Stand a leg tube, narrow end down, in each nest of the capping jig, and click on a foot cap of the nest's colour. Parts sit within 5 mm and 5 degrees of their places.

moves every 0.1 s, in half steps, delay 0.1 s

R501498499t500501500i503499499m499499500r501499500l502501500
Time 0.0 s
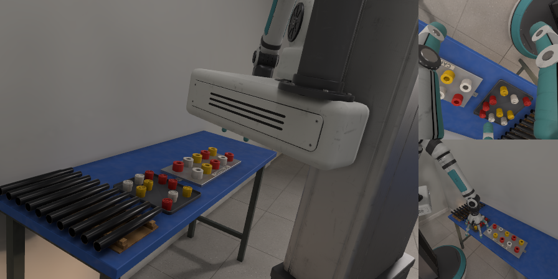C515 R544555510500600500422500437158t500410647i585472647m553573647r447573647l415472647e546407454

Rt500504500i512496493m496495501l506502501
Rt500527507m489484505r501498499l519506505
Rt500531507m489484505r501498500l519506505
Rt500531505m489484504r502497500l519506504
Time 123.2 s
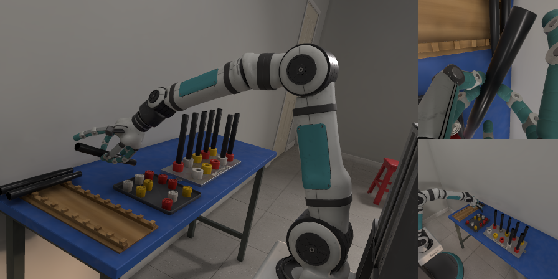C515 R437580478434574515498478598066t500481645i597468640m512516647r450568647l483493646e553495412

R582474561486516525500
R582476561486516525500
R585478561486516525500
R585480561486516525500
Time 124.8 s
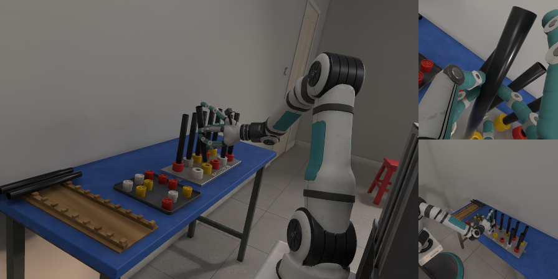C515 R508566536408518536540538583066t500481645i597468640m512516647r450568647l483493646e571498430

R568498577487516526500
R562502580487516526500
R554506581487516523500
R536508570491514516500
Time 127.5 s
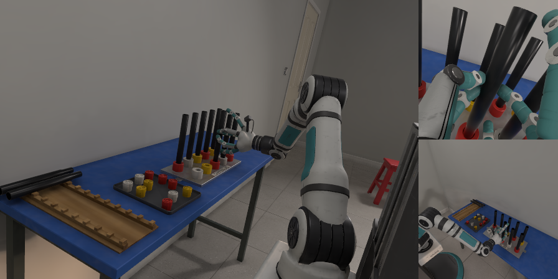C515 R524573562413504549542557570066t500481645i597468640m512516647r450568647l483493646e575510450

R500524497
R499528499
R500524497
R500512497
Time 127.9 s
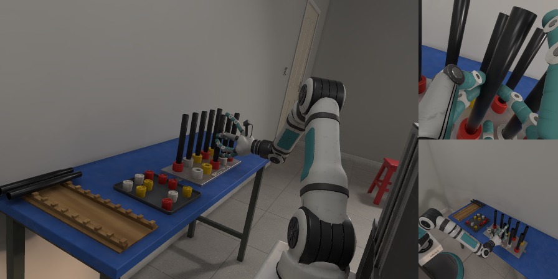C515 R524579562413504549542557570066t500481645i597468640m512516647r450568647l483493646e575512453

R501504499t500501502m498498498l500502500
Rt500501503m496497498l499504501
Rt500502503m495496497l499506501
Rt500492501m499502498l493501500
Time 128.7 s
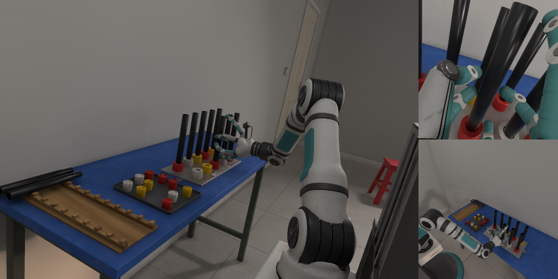C515 R524580562413504549542557570077t500471647i597468640m515521646r450568647l475492647e575512453

R500496497t500502500l501500500
Rt500503501m499498500
hold
hold
Rl500501500
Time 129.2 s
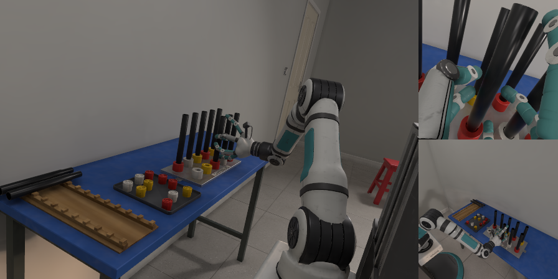C515 R524579562413504549542557570076t500473647i597468640m516521647r450568647l475491647e575512453

hold
hold
hold
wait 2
R516494482
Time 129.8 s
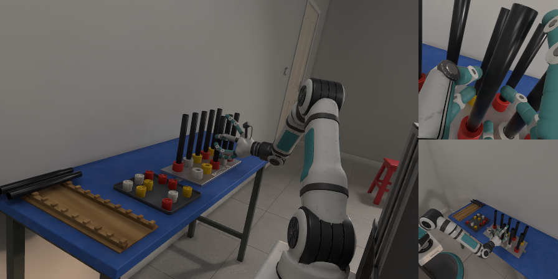C515 R524579562413504549542557570076t500473647i597468640m516521647r450568647l475492647e575512453

R528490463501498499500
R518488435505492491500
R494492411510488482500
R467494405513484477500
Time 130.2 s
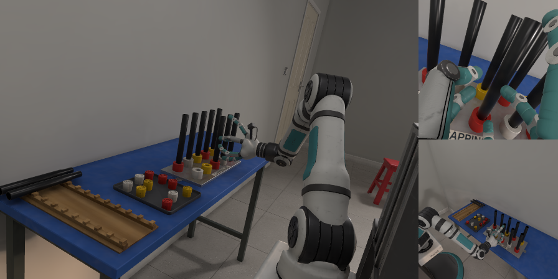C515 R526578549411508545542551575076t500473647i597468640m516521647r450568647l475492647e576506445

R444498412513482474500
R432502420513482474500
R427502423514482475500
R423502428514482475500
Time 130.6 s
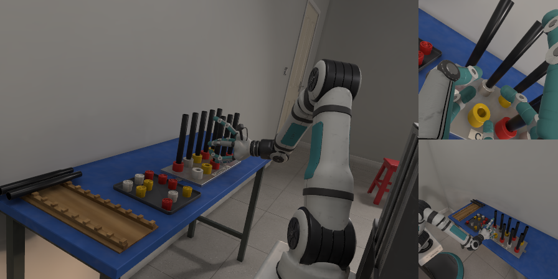C515 R514579533409520536541537583076t500473647i597468640m516521647r450568647l475492647e573500435

R421504432513484474500
R420504433513484474500
R419504435514482475500
R417506436514482475500
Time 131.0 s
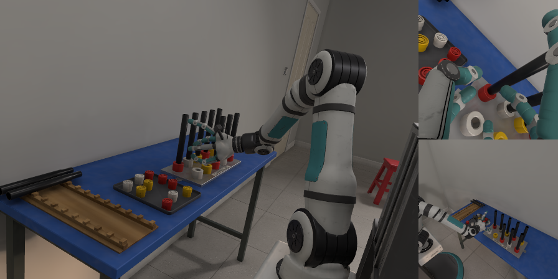C515 R494581516411537526535518592076t500473647i597468640m516521647r450568647l475492647e567495421

R418504439514484475500
R418504439513484474500
R418506439513482474500
R415506442514482475500
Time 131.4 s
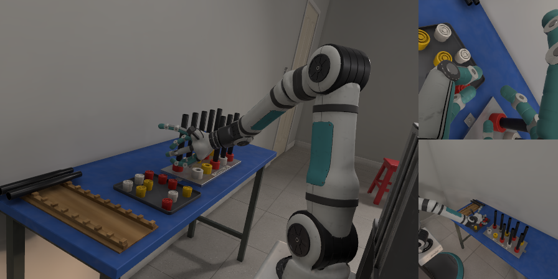C515 R478582504416550521526504596076t500473647i597468640m516521647r450568647l475492647e565494415

R413506444514484475500
R412506442513484477500
R412506442513482477500
R413508444513482474500
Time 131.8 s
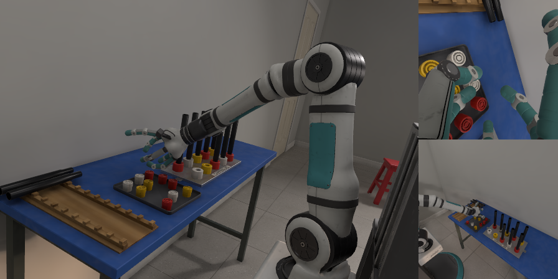C515 R458585491424563517513489599076t500473647i597468640m516521647r450568647l475492647e561493412

R412508445513484474500
R412508445514484475500
R412508445514484475500
R414508446513484477500
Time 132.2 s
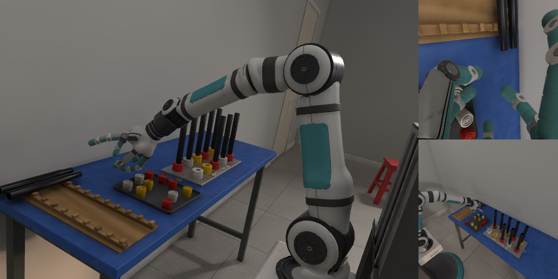C515 R436588477438577515495477597076t500473647i597468640m516521647r450568647l475492647e549496413

R412508448513484477500
R411510449514484475500
R411512449514482475500
R411512449514482475500
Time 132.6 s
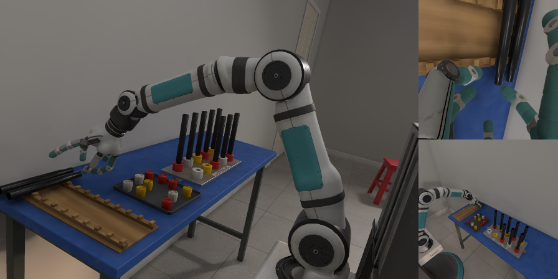C515 R416591465452586517477469592076t500473647i597468640m516521647r450568647l475492647e533503415

R414512452513484477500
R429514463509490484500
R449514476505494491500
R475506489503496497500
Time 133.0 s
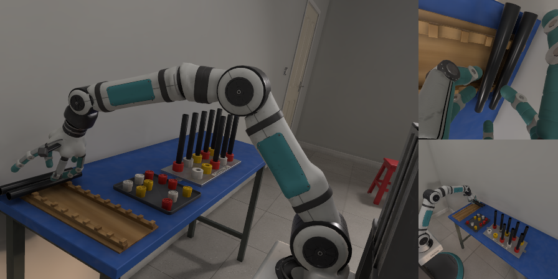C515 R400594457463591520465467588076t500473647i597468640m516521647r450568647l475492647e517513414

hold
R503496500500500500500
hold
hold
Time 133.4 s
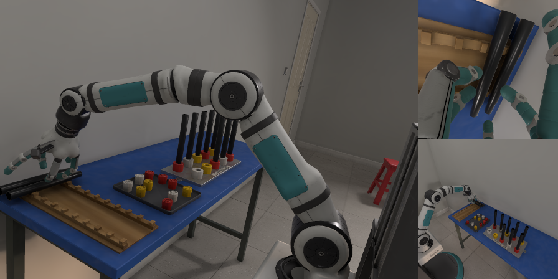C515 R399594456463591520464466587076t500473647i597468640m516521647r450568647l475492647e516514414

hold
hold
R504498504
hold
R504496504
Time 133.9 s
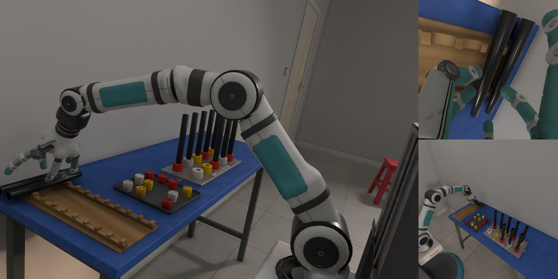C515 R399595457463591520464466587076t500473647i597468640m516521647r450568647l475492647e517514414

hold
hold
hold
R493518502500498500500
R486538504501496501500
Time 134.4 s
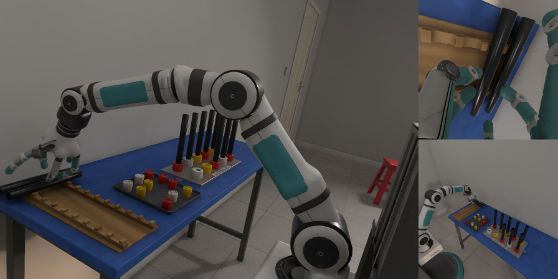C515 R399594457463591520464466587076t500473647i597468640m516521647r450568647l475492647e517514414

R483546507
R485542508
R489532509500500500500
R493520507
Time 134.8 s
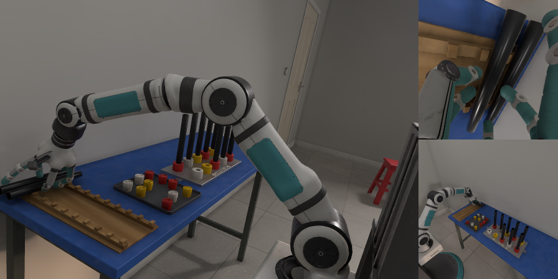C515 R395605458463591520463466586076t500473647i597468640m516521647r450568647l475492647e511519416

R497508503
hold
hold
hold
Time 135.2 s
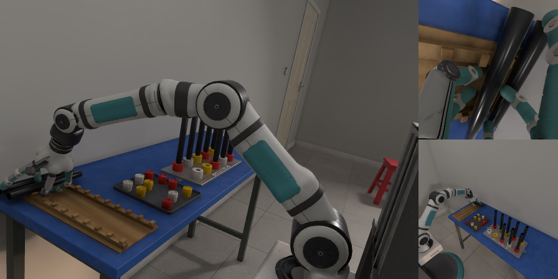C515 R394607459463591520463466586076t500473647i597468640m516521647r450568647l475492647e510520417

Rt500509500m495494500l508502500
hold
hold
Rm497496499
Rt500503499m496494498
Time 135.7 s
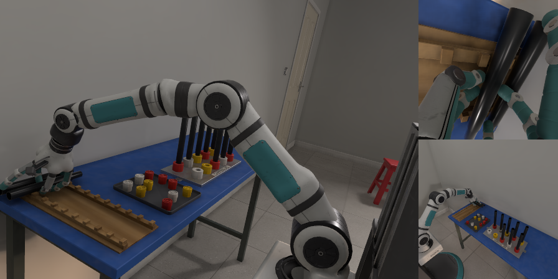C515 R394607459463591520463466586068t500481647i597468640m513518648r450568647l481494647e510520417

Rt500504498m494491496l504502499
Rt500505497m493489494l505503498
Rt500506496m492488493l506503498
Rt500506496m491487492l506504497
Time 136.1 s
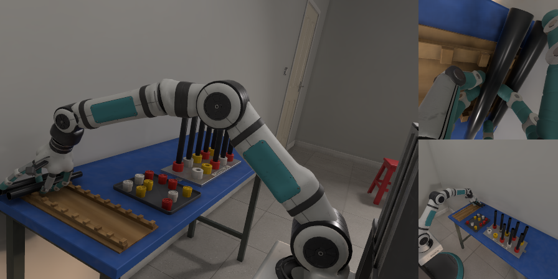C515 R394607459463591520463466586066t500481647i597468640m512517648r450568647l482494647e510520417

Rt500506496l507504496
hold
hold
R509472505499500501500
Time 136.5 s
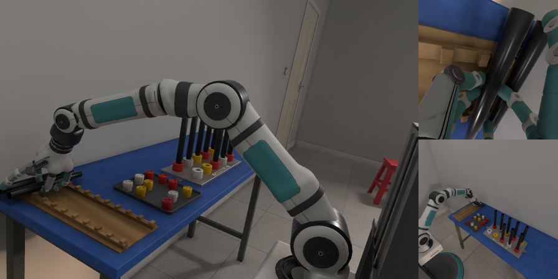C515 R394607459463591520463466586066t500482645i597468640m512517648r450568647l483494646e510520417

R520446510497504506500
R541430521491510516500
R561428531487514523500
R576434541484516526500
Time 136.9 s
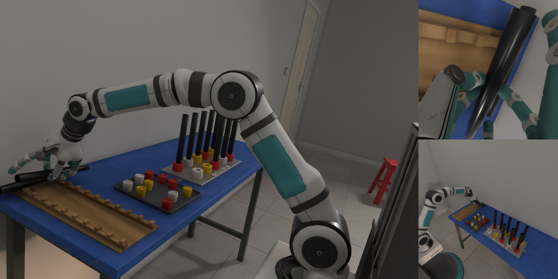C515 R402593463454587518472467590066t500482645i597468640m512517648r450568647l483494647e522510416

R583446542484518526500
R586454545484518526500
R587460546484516526500
R589464548484516526500
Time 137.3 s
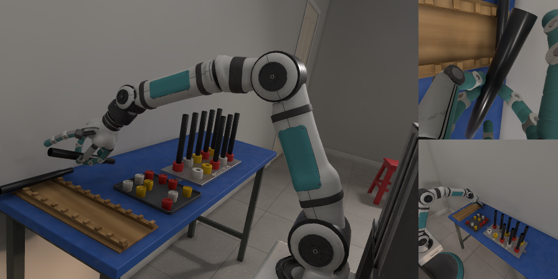C515 R420583473439578515491475596066t500482645i597468640m512517648r450568647l483494647e541499415

R590468549484518526500
R590472549486518528500
R589474551486518528500
R589476551484518526500
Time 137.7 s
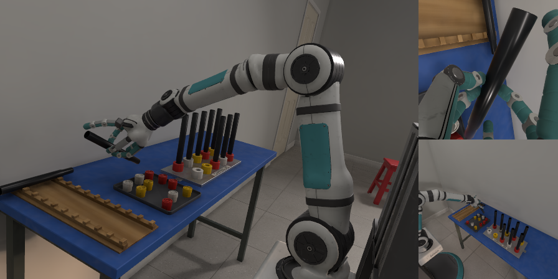C515 R439576484426565516508486599066t500482645i597468640m512517648r450568647l483494647e556494412

R589478551484518526500
R591480552484518526500
R589480553486516528500
R588482552486516528500
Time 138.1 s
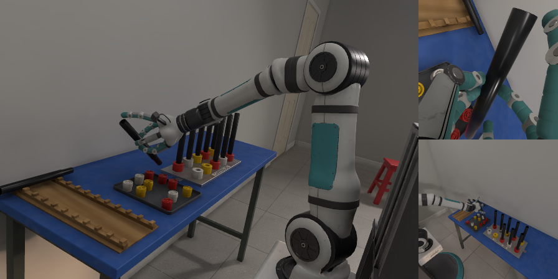C515 R459571495416551519523501597066t500482645i597468640m512517648r450568647l483494647e564493409

R586484554484518526500
R588486555484518526500
R587488556486518528500
R585490558486518528500
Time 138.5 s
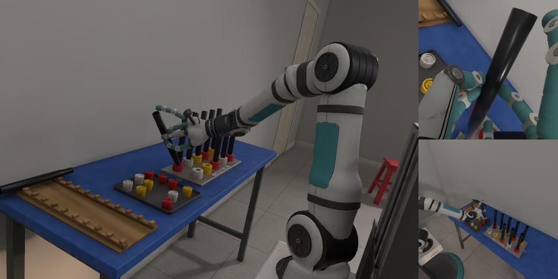C515 R476568506411537525533516593066t500482645i597468640m512517648r450568647l483494647e566493410

R585490558484518526500
R582492561484518526500
R581494562486518528500
R578498565486518528500
